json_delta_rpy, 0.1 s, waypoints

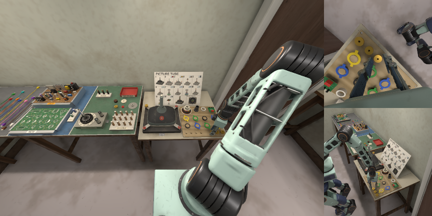R 399 -245 30, 0 0 -100, -88 48 0, 37. Base. Camera -2 135 752, 66 0 -75, 0 -100 0

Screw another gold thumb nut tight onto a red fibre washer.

{"arm": {"position": {"x": -0.2, "y": 0.6, "z": -4.4}, "rotation": {"roll": 0.0, "pitch": -0.1, "yaw": 0.0}}, "base": {"forward": -0.5, "left": 0.0, "turn_left": 0.0}}
